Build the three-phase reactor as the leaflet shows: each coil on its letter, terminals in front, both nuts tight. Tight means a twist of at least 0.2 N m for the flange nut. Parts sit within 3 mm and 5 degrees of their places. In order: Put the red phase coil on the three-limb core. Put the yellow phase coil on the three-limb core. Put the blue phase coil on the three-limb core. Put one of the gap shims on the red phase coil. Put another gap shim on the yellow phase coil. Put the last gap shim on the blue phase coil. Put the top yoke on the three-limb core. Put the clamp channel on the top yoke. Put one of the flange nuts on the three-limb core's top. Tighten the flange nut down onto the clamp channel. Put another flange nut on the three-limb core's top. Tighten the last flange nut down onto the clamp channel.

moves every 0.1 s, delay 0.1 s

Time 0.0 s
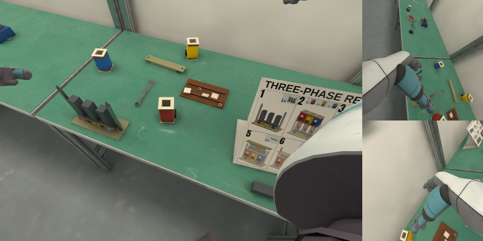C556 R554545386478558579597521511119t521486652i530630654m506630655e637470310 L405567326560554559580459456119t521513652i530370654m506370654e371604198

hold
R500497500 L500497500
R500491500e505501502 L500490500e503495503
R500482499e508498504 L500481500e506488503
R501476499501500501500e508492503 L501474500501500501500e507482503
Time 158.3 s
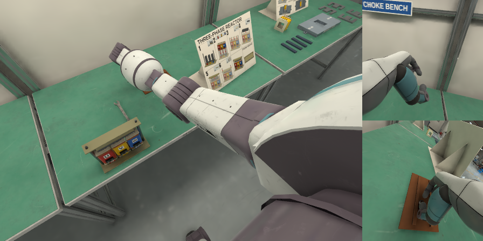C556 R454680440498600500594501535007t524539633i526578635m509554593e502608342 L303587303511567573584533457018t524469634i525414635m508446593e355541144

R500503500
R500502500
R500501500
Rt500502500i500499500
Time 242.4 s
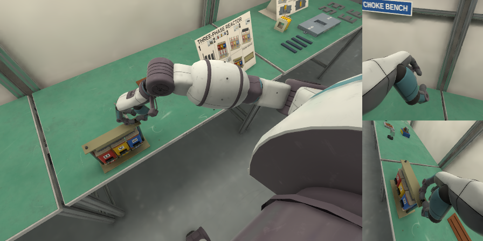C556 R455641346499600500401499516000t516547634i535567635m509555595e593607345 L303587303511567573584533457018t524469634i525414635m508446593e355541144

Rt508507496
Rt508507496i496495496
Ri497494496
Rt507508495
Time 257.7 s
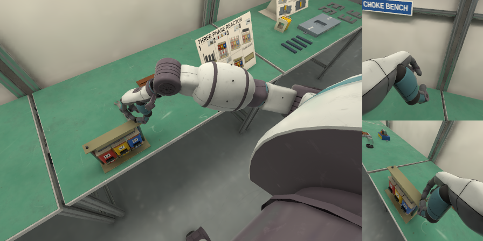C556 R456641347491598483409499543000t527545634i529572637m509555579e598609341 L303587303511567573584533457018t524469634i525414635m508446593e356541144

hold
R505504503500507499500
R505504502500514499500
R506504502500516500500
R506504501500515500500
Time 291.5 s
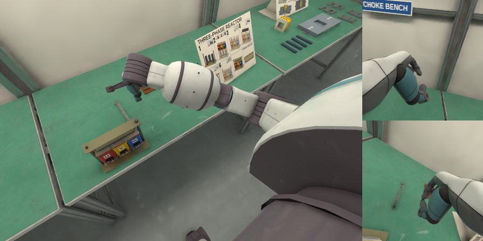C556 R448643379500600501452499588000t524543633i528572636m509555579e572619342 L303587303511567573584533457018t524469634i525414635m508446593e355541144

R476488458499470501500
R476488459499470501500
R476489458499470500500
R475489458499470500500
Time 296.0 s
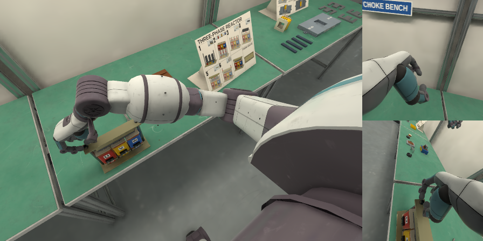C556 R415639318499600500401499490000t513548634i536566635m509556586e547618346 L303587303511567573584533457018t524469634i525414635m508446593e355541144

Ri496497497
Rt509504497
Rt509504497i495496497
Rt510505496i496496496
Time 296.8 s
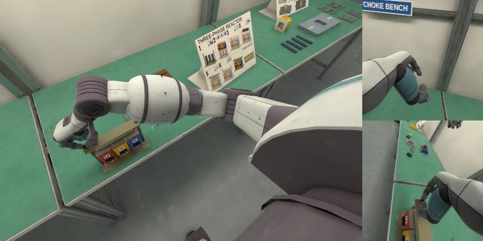C556 R415639318499600500401499490000t523543634i528570636m509556587e547618346 L303587303511567573584533457018t524469634i525414635m508446593e355541144

R500500499t502496499i499505500
Rt500496499
Rt495497500i503504500
Rt490501500i508499500
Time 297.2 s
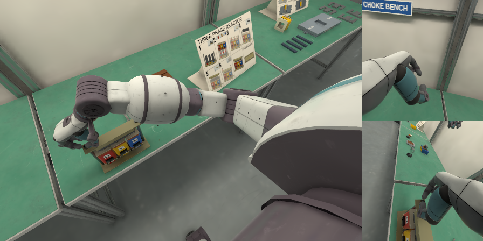C556 R415639317499600499401499490005t525540634i527574636m509556587e547618346 L303587303511567573584533457018t524469634i525414635m508446593e355541144

Rt488505500i512495500
Rt491507500i509494500
Rt497507500i503494499
Rt503508499i497493498
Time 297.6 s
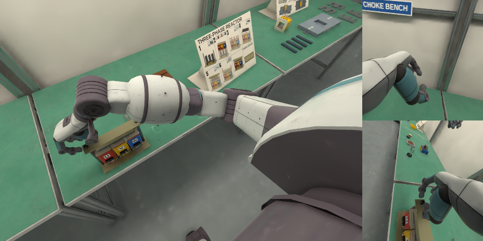C556 R415639317499600499401499490000t512544634i539570636m509556587e547618346 L303587303511567573584533457018t524469634i525414635m508446593e355541144

Rt506508498i494492497
Rt507505499
Ri497496498
Rt508504497i497496497
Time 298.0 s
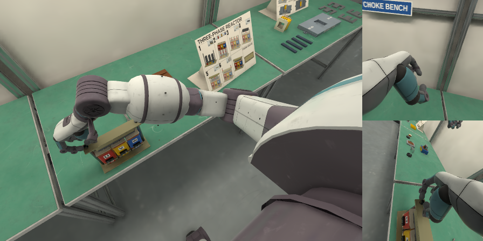C556 R415639317499600500401499490000t513547634i535566636m509556587e547618346 L303587303511567573584533457018t524469634i525414635m508446593e355541144

Rt508504497i496496497
Rt509504497i495497497
Rt509505497
Rt508506496i496496497
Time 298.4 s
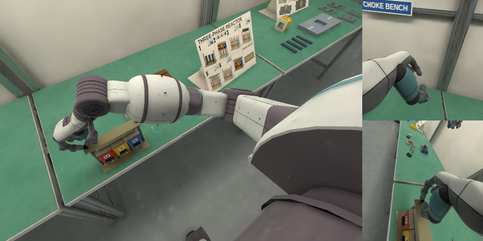C556 R415639317499600499401499490000t519544635i531569636m509556587e547618346 L303587303511567573584533457018t524469634i525414635m508446593e355541144

Rt507507496
Rt506507496
Rt503500499i499501500
Rt502497499i499504499
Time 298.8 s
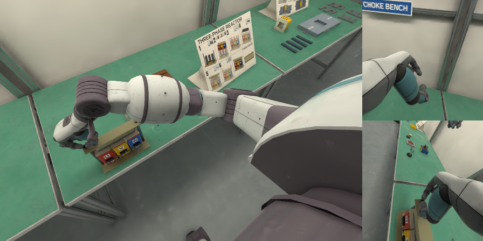C556 R415639317499600500401499490000t524543635i527570636m509556587e547618346 L303587303511567573584533457018t524469634i525414635m508446593e355541144

Rt501495499i499505499
Rt498496499i502504499
Rt492499500i507501500
R500501500t488504500i511497500
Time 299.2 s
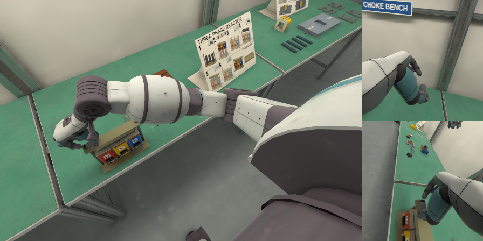C556 R415639317499600500401499490006t524539633i528575635m509556587e547618346 L303587303511567573584533457018t524469634i525414635m508446593e355541144

Rt488507500i510495500
Rt494507500i505494500
Rt501507499i499493499
Rt506508498i495492498
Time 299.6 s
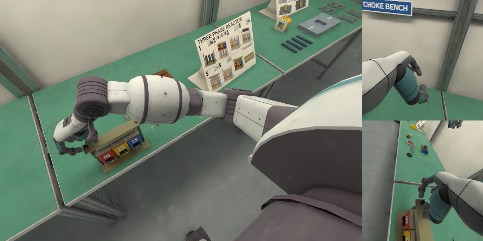C556 R415639317499600499401499490000t512546634i539569635m509556587e547618346 L303587303511567573584533457018t524469634i525414635m508446593e355541144

Rt507508498i495492497
Rt507505499i497496499
Rt507505498i496496498
Rt508504497i496497497
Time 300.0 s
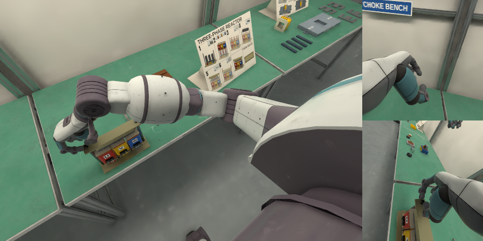C556 R415639317499600500401499490000t514547634i536566635m509556587e547618346 L303587303511567573584533457018t524469634i525414635m508446593e355541144

Rt509504497i496497497
R500501500t509505496i496496496
Rt509506496i496496497
Rt508506496i496495497
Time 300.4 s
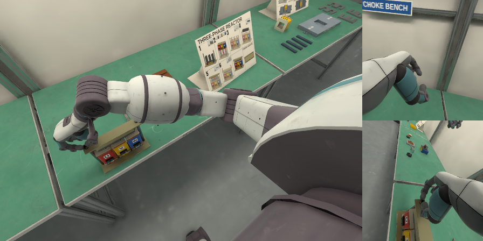C556 R415639317499600499401499490000t519544634i531569636m509556587e547618346 L303587303511567573584533457018t524469634i525414635m508446593e355541144

Ri498495497
Rt506507496
Rt502498499i499503499
Rt501496499i499506499
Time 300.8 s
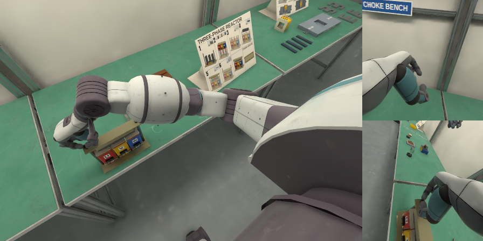C556 R415639318499600500401499490000t524543634i527570636m509556587e547618346 L303587303511567573584533457018t524469634i525414635m508446593e355541144

Rt499496500i500505500
Rt494498500i504503500
Rt490502500i510498500
Rt488506500i511495500
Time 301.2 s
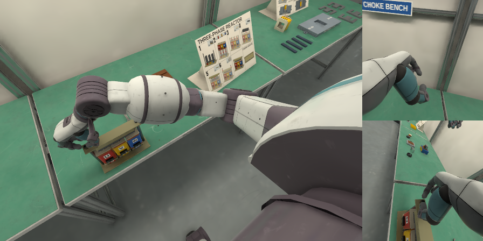C556 R415639317499600500401499490005t522539634i529575635m509556587e547618346 L303587303511567573584533457018t524469634i525414635m508446593e355541144

Rt491507500i507494500
Rt498507499i502493499
Rt504507499i496492498
Rt507508498i495492497
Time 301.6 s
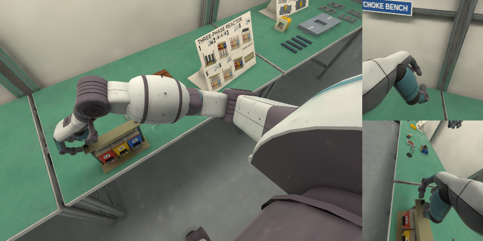C556 R415639317499600500401499490000t512547633i538568635m509556587e547618346 L303587303511567573584533457018t524469634i525414635m508446593e355541144

Rt507505499i496495498
Rt507504498i497496498
Rt508504498i496496498
Rt509504497i496497497
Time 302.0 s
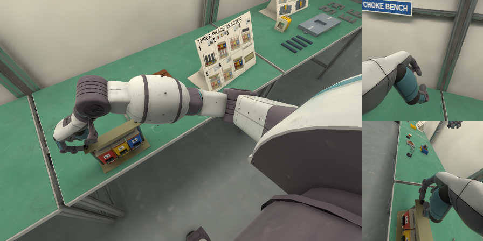C556 R415639318499600500401499490000t514547634i535566635m509556587e547618346 L303587303511567573584533457018t524469634i525414635m508446593e355541144

Rt509505497i495497497
Rt510505496
Rt508506496i496495497
Rt507506496
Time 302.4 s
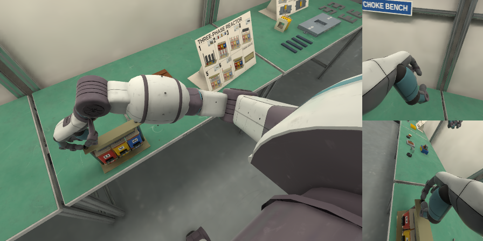C556 R415639317499600499401499490000t521544635i530570636m509556587e547618346 L303587303511567573584533457018t524469634i525414635m508446593e355541144

Rt506507496i499495497
Rt502500499i499502499
Rt501496499i499505499
hold
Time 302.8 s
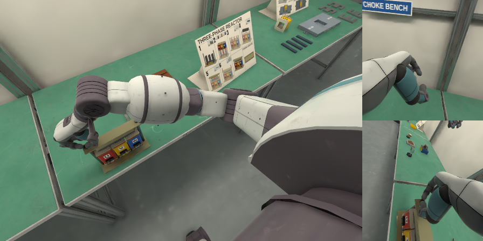C556 R415639317499600499401499490000t525543634i527571635m509556587e547618346 L303587303511567573584533457018t524469634i525414635m508446593e355541144

Rt497496500i503504500
Rt492500500i508500500
Rt488505500i511496500
Rt489507500i509494500
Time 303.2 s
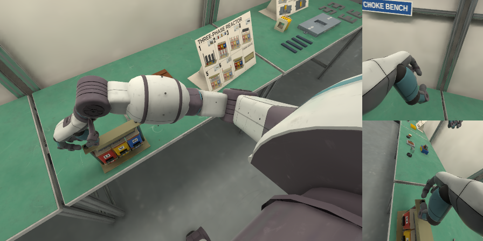C556 R415639317499600500401499490005t520539634i532575635m509556587e547618346 L303587303511567573584533457018t524469634i525414635m508446593e355541144

Rt495507500i504494500
Rt502507499i498493499
Rt506508498i495492497
Rt507506499i495493498
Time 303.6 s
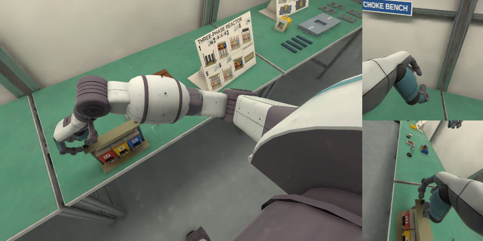C556 R415639317499600500401499490000t513547633i537567635m509556587e547618346 L303587303511567573584533457018t524469634i525414635m508446593e355541144

Ri497496498
Rt507504498i496496498
Rt508504497i496496497
Rt509504497i495497497
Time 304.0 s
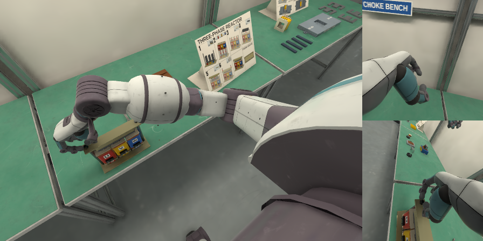C556 R415639318499600500401499490000t514546635i535567636m509556587e547618346 L303587303511567573584533457018t524469634i525414635m508446593e355541144

Rt510505496
Rt509506496i496496496
Rt507506496i497495497
Rt506507496i498495497
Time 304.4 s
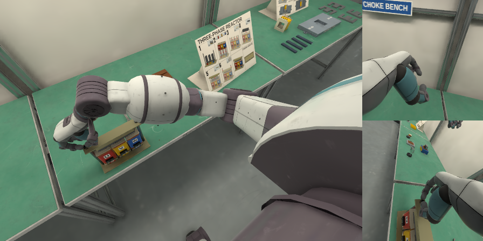C556 R415639317499600499401499490000t522544634i529570636m509556587e547618346 L303587303511567573584533457018t524469634i525414635m508446593e355541144

Rt503500499i499501500
Rt502498499i499503499
Rt501495499i499505499
Rt498496500i501505500
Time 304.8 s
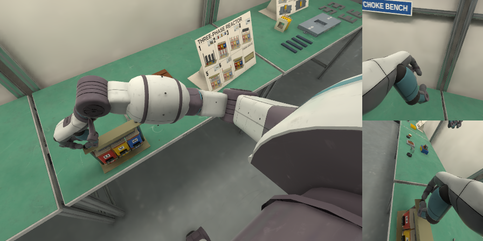C556 R415639317499600499401499490001t525542634i527572635m509556587e547618346 L303587303511567573584533457018t524469634i525414635m508446593e355541144

R500501500t493499500i506502500
Rt489503500i510497500
Rt488506500i510494500
Rt493507500i506494500
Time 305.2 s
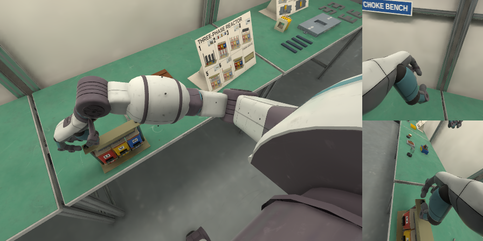C556 R415640317499600499401499490003t517541634i535573635m509556587e547618346 L303587303511567573584533457018t524469634i525414635m508446593e355541144

Rt499507499i500493499
Rt505508499i496492498
Rt507508498i495492497
Rt507505499i497496498
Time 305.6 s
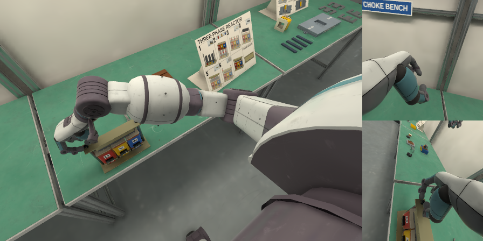C556 R415639318499600500401499490000t513548634i536565635m509556587e547618346 L303587303511567573584533457018t524469634i525414635m508446593e355541144

Ri496496498
Rt508504497i496497497
Rt509504497i496497497
Rt509504496i496496496
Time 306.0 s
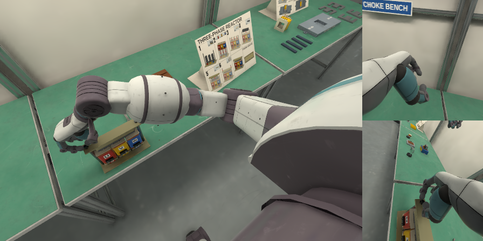C556 R415639318499600500401499490000t515546635i534568636m509556587e547618346 L303587303511567573584533457018t524469634i525414635m508446593e355541144

Rt509505497i496496497
Rt508506497i496495497
Rt507506497
hold
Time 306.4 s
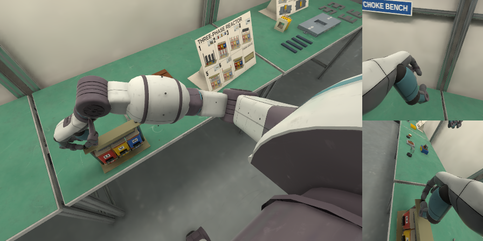C556 R415639317499600500401499490000t522543634i529570636m509556587e547618346 L303587303511567573584533457018t524469634i525414635m508446593e355541144

Rt503499499i499502499
Rt501496499i499505499
Rt500496499
Rt495497500i503503500
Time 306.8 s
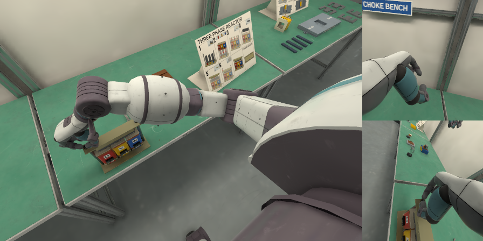C556 R415640317499600499401499490002t525541634i527573635m509556587e547618346 L303587303511567573584533457018t524469634i525414635m508446593e355541144

Rt491501500i509499500
Rt488505500i512495500
Rt490507500i508494500
Rt496507500i502494500
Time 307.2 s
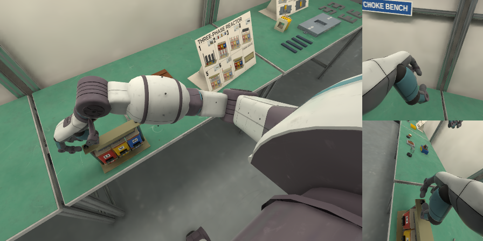C556 R415640317499600500401499490001t515542634i537572635m509556587e547618346 L303587303511567573584533457018t524469634i525414635m508446593e355541144

Rt503508499i497493499
Rt507508498i495492497
Rt507505499
Rt507504498i497496498
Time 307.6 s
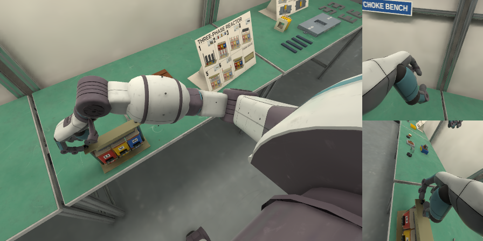C556 R415639318499600500401499490000t513548634i536566635m509556587e547618346 L303587303511567573584533457018t524469634i525414635m508446593e355541144

Rt508504498i497496498
Rt509504497i496496497
Rt509504497i495497497
Rt509505496i495497496
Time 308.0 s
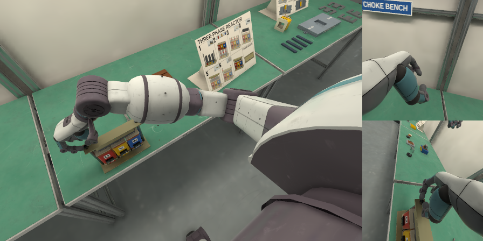C556 R415639318499600500401499490000t516545635i534567636m509556587e547618346 L303587303511567573584533457018t524469634i525414635m508446593e355541144

Rt508506496i495496496
Rt508506496
Ri499494497
Rt503499499i499501499
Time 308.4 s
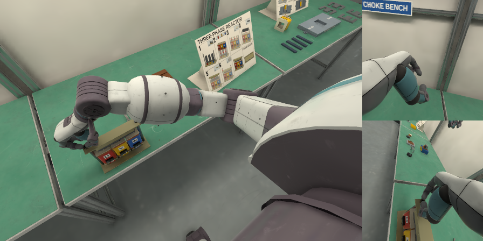C556 R415640318499600500401499490000t523543634i527570636m509556587e547618346 L303587303511567573584533457018t524469634i525414635m508446593e355541144

Rt501497499i499504499
Rt501496499i499505499
Rt498496500i502504500
Rt493499500i507500500
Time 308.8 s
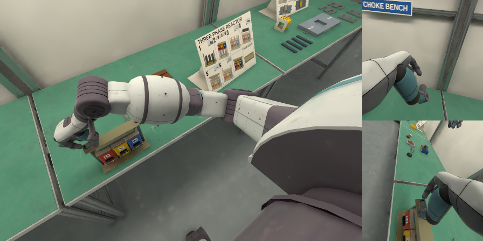C556 R415640317499600499401499490004t525540633i527574635m509556587e547618346 L303587303511567573584533457018t524469634i525414635m508446593e355541144

Rt488504500i510496500
Rt488506500i510494500
Rt494507500i505494500
Rt501507499i500494499
